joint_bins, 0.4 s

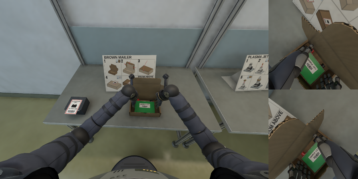R joints 20 22 -28 108 33 -87 125, 521 -89 935, 23 80 -55, 25 -59 -76, 29, tips 55 104 74, 27 143 97, 5 153 102, -18 145 97, -40 123 85. L joints 30 7 -46 95 25 -84 134, 524 -71 927, 17 -82 -55, -30 -57 76, 31, tips 56 -104 74, 26 -143 97, 4 -156 100, -18 -145 98, -40 -123 85. Torso joints 795. Base. Head 0 50. Camera 127 0 1502, 64 0 -77, 0 -100 0

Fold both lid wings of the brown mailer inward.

133 140 115 155 115 125 120 78 128 128 128 128 128 128 128 128 128 128 128 128 128 128 128 137 129 132 157 130 106 139 80 127 128 128 128 128 128 128 128 128 128 128 128 128 128 128 128 128 128 128 128 128
